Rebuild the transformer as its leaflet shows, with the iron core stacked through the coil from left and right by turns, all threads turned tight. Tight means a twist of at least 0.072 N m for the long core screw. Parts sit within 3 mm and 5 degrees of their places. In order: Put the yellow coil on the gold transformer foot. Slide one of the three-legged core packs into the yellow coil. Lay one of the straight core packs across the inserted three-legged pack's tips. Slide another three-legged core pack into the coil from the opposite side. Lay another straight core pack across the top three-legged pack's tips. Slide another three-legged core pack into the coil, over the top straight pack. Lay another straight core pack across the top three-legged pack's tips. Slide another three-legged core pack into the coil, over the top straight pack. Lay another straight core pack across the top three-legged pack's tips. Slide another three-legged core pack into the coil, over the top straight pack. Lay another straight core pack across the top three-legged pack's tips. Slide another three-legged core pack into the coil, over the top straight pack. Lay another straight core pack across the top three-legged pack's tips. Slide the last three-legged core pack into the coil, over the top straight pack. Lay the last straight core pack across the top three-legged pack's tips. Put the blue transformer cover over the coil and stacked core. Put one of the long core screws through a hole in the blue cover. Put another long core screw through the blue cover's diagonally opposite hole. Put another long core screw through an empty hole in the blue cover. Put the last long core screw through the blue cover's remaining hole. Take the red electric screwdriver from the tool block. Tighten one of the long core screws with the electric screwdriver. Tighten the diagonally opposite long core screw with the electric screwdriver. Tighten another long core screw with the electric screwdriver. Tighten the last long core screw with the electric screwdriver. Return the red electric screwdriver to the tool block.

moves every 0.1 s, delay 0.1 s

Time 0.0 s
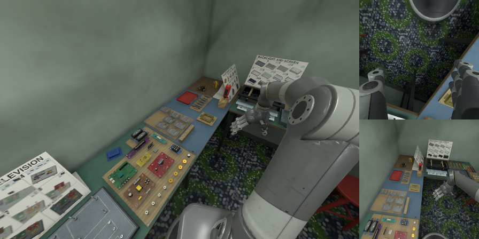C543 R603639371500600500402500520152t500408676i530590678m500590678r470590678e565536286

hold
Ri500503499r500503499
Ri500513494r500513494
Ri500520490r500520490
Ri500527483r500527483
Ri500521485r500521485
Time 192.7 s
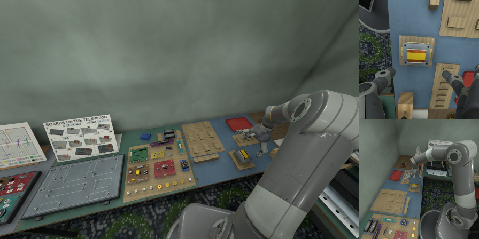C543 R618667364499600503479497598113t500431676i530625657m500567678r470623659e575542293

R506500495500501500500 B500500505
R505499496500502500500 B500500505
R505500497 B500500504
R504500497 B500500503
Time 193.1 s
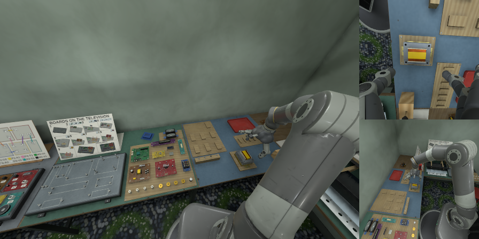C543 R621667362499600503481497598113t500431676i530625657m500567678r470623659e576542292

R503500497
R503500498500501500500 B500500501
hold
R502500499
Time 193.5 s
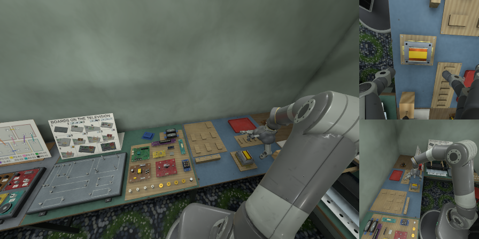C543 R622667361499600503482497598113t500431676i530625657m500567678r470623659e576542292

hold
R501500499
hold
hold
R491501502500499500500t500501500m500499500r500502498
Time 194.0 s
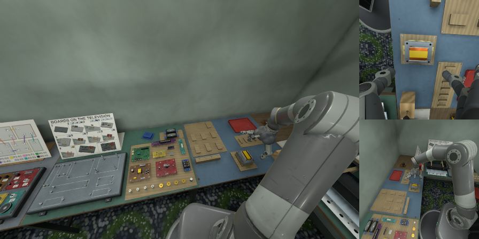C543 R623668361499600503482497598113t500431676i530625657m500567678r470623659e577542292

R480502506500497499500t500510500m500491500
R465503511500494498500t500512500m500489500
R451504514500492498500m500489500
R444505516500491498500t500506500m500496500
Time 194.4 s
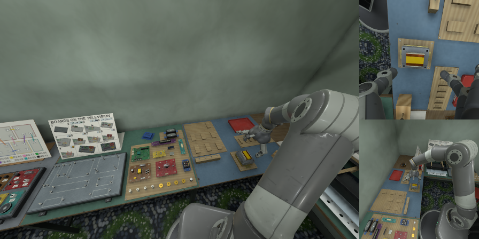C543 R611669364500600503475497597096t500439676i530625657m500558678r470622660e570541293

R441505517501490497500t500504500m500495500
R439506517501489497500t500497500m500499500
R439506517501490498500t500502500i500497502m500487499r500501499
R440505518501490498500t500501500i500500499m500498500r500503497
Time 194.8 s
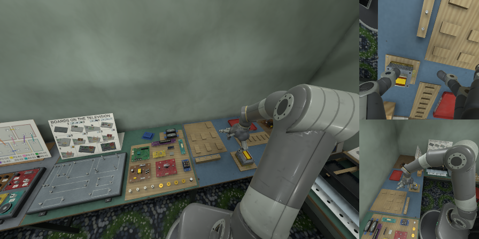C543 R585671372504600505460498592089t500442676i530624657m500554678r470622660e560539296

R440506517501490498500t500504500i500501499
R440506517501490498500t500504500
R440506517501490498500r500505496
R440505517501490498500
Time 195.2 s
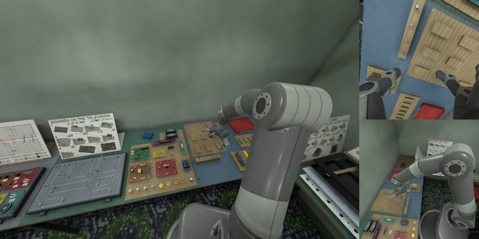C543 R558674380507600507447498585083t500445676i530625657m500551678r470621660e550541301

R441505517501490498500r500502498
R440506517502490499500
R440506517502490499500
R440505517502490498500
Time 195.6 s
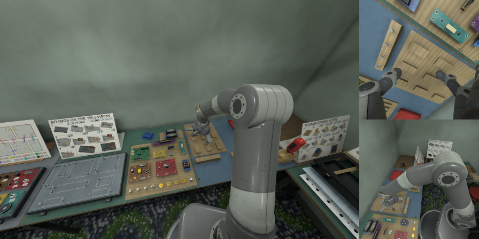C543 R531677388509599509434499575082t500446676i530625657m500551678r470624657e540545308

R440505517502490498500
R441506517502490498500
R441506517503490499500
R440506517503490499500
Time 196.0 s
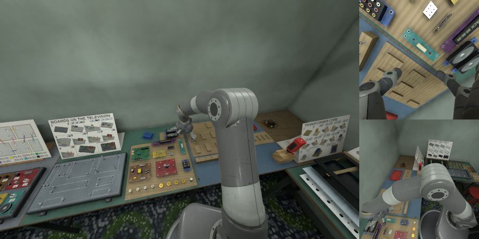C543 R504679396510599513424500564082t500446676i530625657m500551678r470624657e527553315

R440505517502489499500
R440505517502489499500
R441506517503490499500
R441506517503490499500
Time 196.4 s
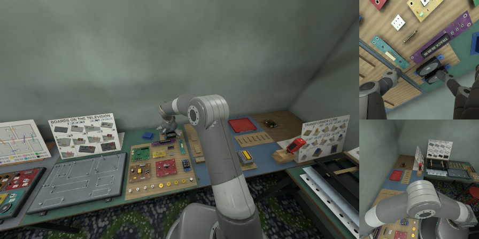C543 R477682404510598517414500551082t500446676i530625657m500551678r470624657e513564321

R441506517503490499500
R441506517503490499500
R443505516503490499500
R448505515503491500500
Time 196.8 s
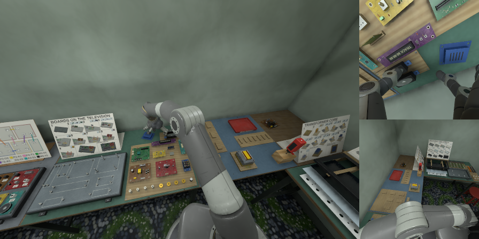C543 R451684411509597521407501538082t500446676i530625657m500551678r470624657e498581325

R454507514503492500500
R461511513503493500500
R467514511503494500500
R478515507
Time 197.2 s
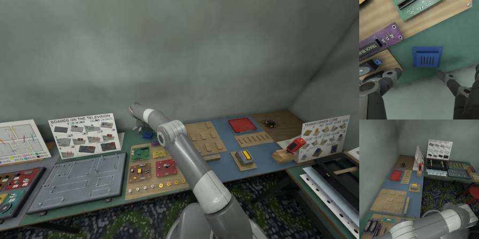C543 R431688417508596525404501527082t500446676i530625657m500551678r470624657e487601326

R490513503501498501500
R497507502
hold
R500500500
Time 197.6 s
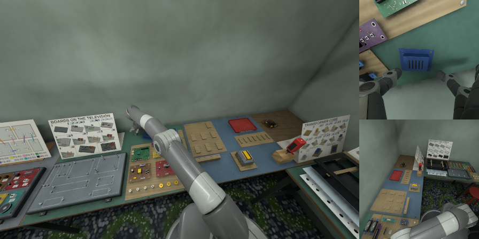C543 R426693419507596526403500524082t500446676i530625657m500552678r470624657e485608326

hold
hold
R503503498
R505508496
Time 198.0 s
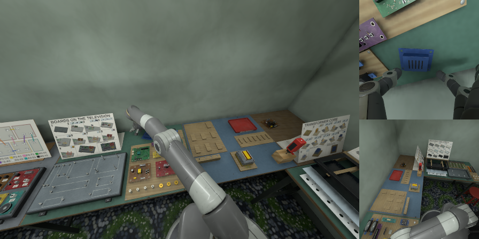C543 R427693419506596527403500524082t500446676i530625657m500552678r470624657e485606326

R505514496
R503518498500499500500
R501516499
R501511500
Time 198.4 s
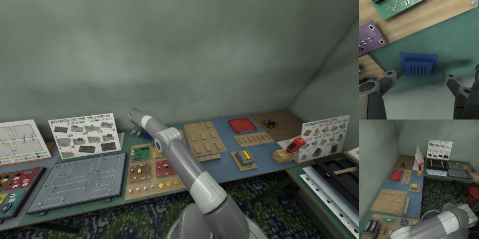C543 R428699417506596527403500523082t500446676i530625657m500552678r470624657e486605327

R501505500
hold
hold
Rt500503500m500497500
R501500499t500510492m500489491
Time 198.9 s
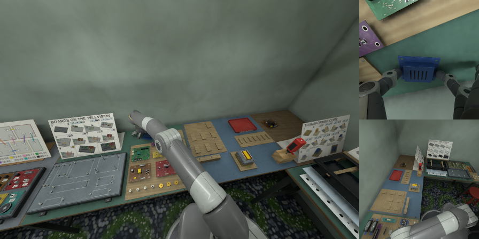C543 R428702417506596527403500523082t500446676i530625657m500551678r470624657e486607327

Rt500503500i500499501m500495500
Rt500514498i500495505m500481497r500495504
Rt500505494i500501500m500500499r500500499
Rt500509497i500498502m500489496r500498501
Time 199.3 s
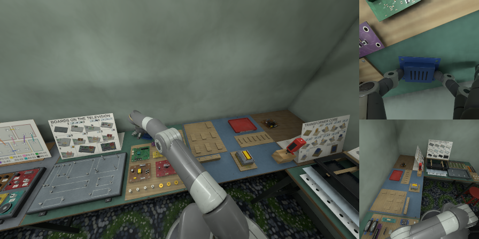C543 R429702417506596527403500523064t500454674i530623659m500541676r470622659e486606327

Rt500516496i500497503m500475492r500495504
Rt500521496i500492506m500464489
Rt500520496i500491507m500468491r500492506
R500499500i500492506m500471491r500492506
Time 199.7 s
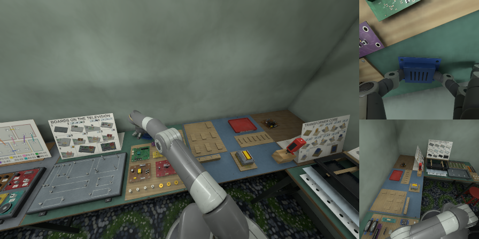C543 R429702417506596527403500523062t500455672i530617663m500540674r470617663e486606327

R500495500t500520495i500492505m500473491r500492505
R499490500i500492505m500473492r500492505
R500477500t500519495i500492505r500492505
R501463500i500492505m500474492r500492504
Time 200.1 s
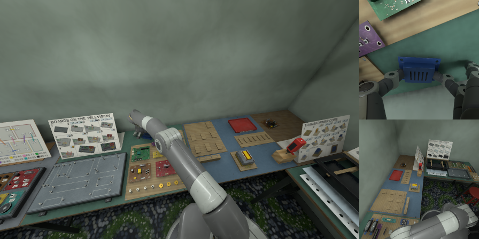C543 R428699417506596527403500523062t500455672i530607670m500540674r470607669e486603327

R507449498500502500500i500492504r500492504
R515446495500503500500t500519496r500493504
R528459491500505500500
R539475488499507499500i500496502m500475493r500495503
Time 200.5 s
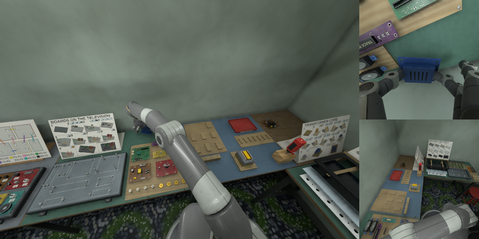C543 R433678416506596527403499526062t500455672i530598675m500540674r470598674e492584324

R547487486499508499500
R554495484500510500500e532458491
R559500482500511500500
R560502481499511500500
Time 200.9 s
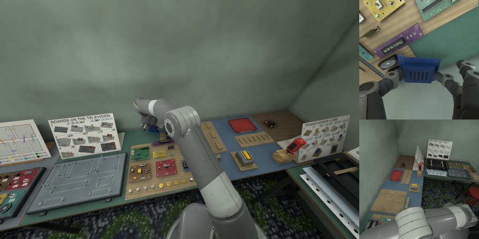C543 R455673409510596527408499539062t500455672i530595676m500540674r470594676e506565319

R558502481499511499500
R559502482499511499500
R559502482499510500500
R559501482499510500500
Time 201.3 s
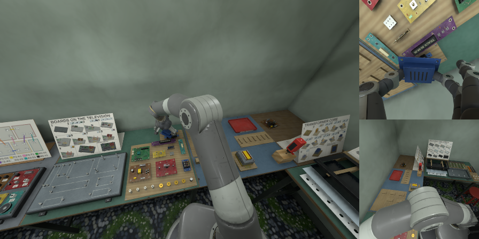C543 R482674401514596524416499554062t500455672i530595677m500540674r470594677e517553312

R559501482499511499500
R559502482499511499500
R559502483499511499500
R559501483499511500500
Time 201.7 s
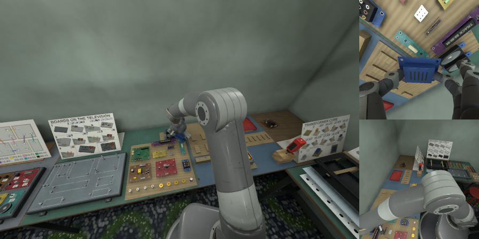C543 R508675392518596521425499567062t500455672i530595677m500540674r470594677e526545306

R558502482499510500500
R559502482500510499500
R559502482500511499500
R559501482499511500500
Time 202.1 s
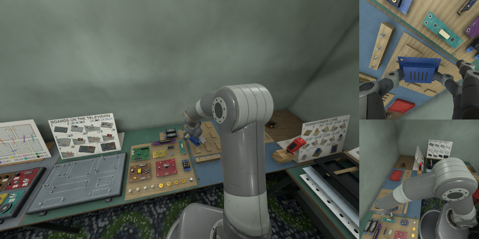C543 R535676384522596518437499578062t500455672i530595677m500540674r470594677e535541301

R558502482499510500500
R559502482500510500500
R559502482500511500500
R559501482500511499500
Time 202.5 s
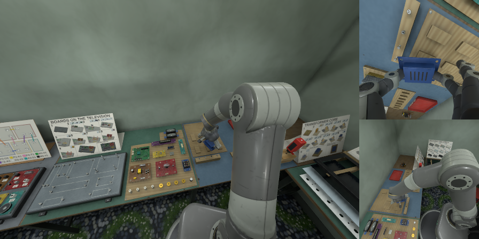C543 R561677376523596514451499587062t500455672i530595677m500540674r470594677e544539298

R558502482499511499500
R559502482499511500500
R559502482500510500500
R559502482500510499500
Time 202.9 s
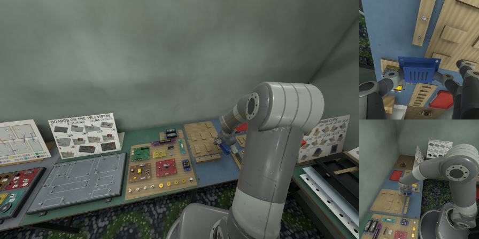C543 R588678368525596509466500594062t500455672i530595677m500540674r470594677e552539297

R553501484500510499500
R545501487500508500500
R534501490500506500500
R523500493500504499500
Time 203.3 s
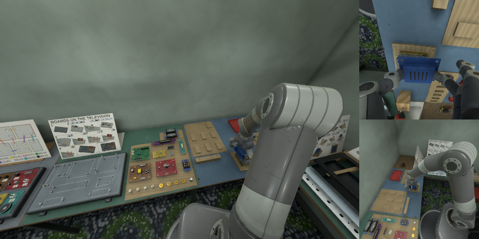C543 R610679361526596506479500598062t500455672i530595677m500540674r470594677e560540297

R512499496500502499500
hold
R500500500
hold
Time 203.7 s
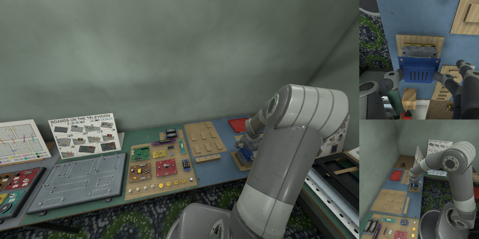C543 R614679359527596505482500598062t500455672i530595677m500540674r470594677e561541298

hold
hold
R500504499501500499500
R499509499
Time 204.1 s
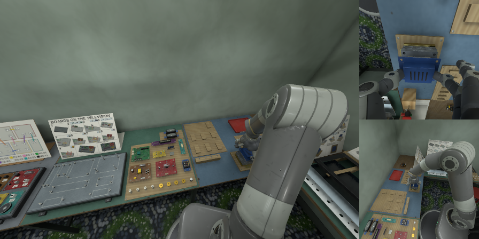C543 R614679359528596505482500598062t500455672i530595677m500540674r470594677e561541298

R499511500
R501510500500500499500
R501509500
R499508500
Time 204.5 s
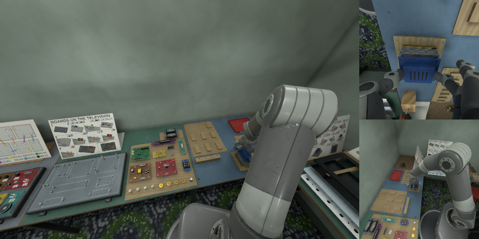C543 R614684359529596505482500598062t500455672i530595677m500540674r470594677e561543301

R500505500
hold
hold
R500499499
R500499499500499500500
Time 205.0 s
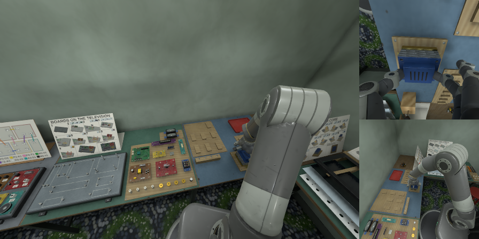C543 R614686359529596506482500598062t500455672i530595677m500540674r470594677e561543302

hold
R500500500
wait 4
R499499500
R499499500500501500500
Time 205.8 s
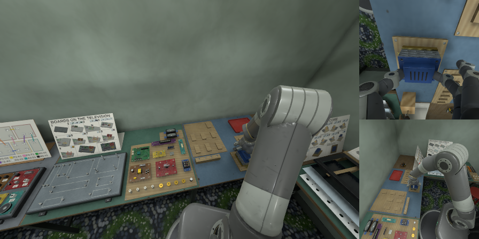C543 R614686359529596506481500598062t500455672i530595677m500540674r470594677e561543302

R500500500
hold
hold
hold
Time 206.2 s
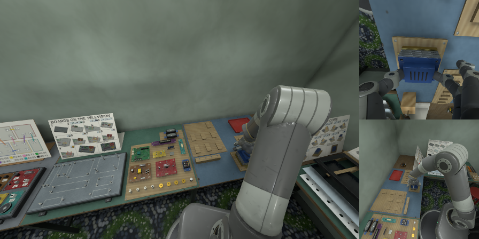C543 R614686359529596506482500598062t500455672i530595677m500540674r470594677e561543302

R500499500t500514497m500481495
R500498500t500505499m500493499
R500496500t500499501m500500501
R499496500t500498504m500501504
R500496500t500497504m500502504
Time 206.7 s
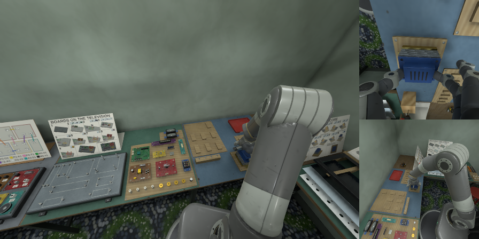C543 R614685359529596506482500598066t500453673i530595677m500543676r470594677e561543301

R500496500t500496503m500503503
R500497500t500492501i500515492m500508501r500515492
Ri500520488m500508500r500520489
Ri500520487r500523486
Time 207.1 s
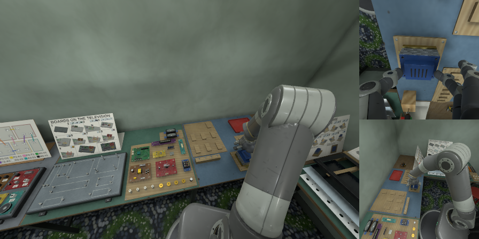C543 R614684359529596506482500598079t500447676i530607670m500550678r470607670e561542301

Ri500515489m500503500r500515489
Ri500511492m500502500r500510492
Ri500507495r500506495
R500498500i500504497m500496500r500504497
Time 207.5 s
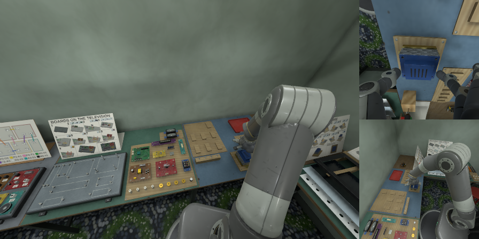C543 R614684359529596506482500598085t500444676i530624658m500553678r470623658e561542301

R497493500500501501500t500508498m500488492
R493489500500504502500t500512493m500488491
R483493501500511503500t500512490m500488483
R473499503499517505500t500512486m500489488
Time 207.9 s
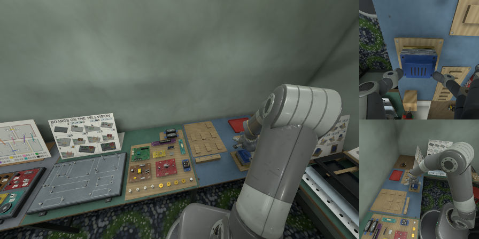C543 R610681359526596504490499600059t500455670i530625657m500538667r470623659e559541299

R469503504499519505500t500512488m500489493
R468505503500520506500m500490498
R465508502501522507500t500505496m500487500
R461509503502525507500t500503499m500495500
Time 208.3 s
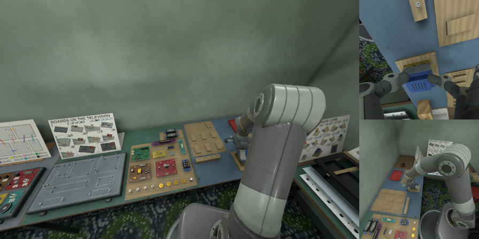C543 R595683361518598497522499597033t500468657i530625657m500524660r470623659e555542302

R454510503503529508500t500503501m500495500
R449511503504532509500t500505502m500497500
R454510503504529508500t500506501
R463508502504523506500t500506500
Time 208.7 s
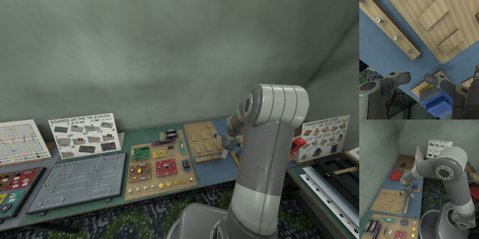C543 R574687362505600497564499577024t500472658i530625657m500519660r470623659e550543304

R475506501504516505500t500505500
R485503500503509503500t500505500
R494501500501504502500t500500499m500499499
R498500500500501501500t500502498i500498502m500495498r500500499
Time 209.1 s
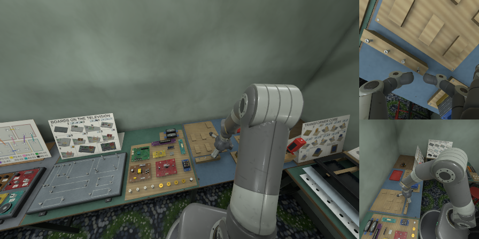C543 R566689363500600500576500565018t500477658i530625657m500519660r470623659e548542304

Rt500501499i500499500m500499499r500502498
Rt500503499i500498501m500497499r500501499
R501501500t500502501i500502498m500502501r500505496
R501506500
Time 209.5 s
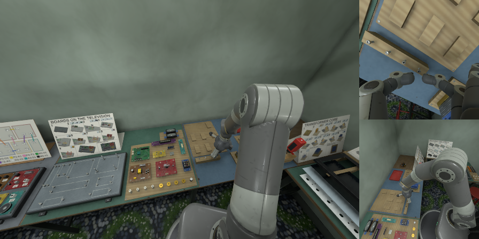C543 R566689363500600500576500565014t500479657i530620661m500516659r470622660e548543304

R501511500i500505496r500503497
R501512500i500504496
R501510500i500502498m500501500
hold
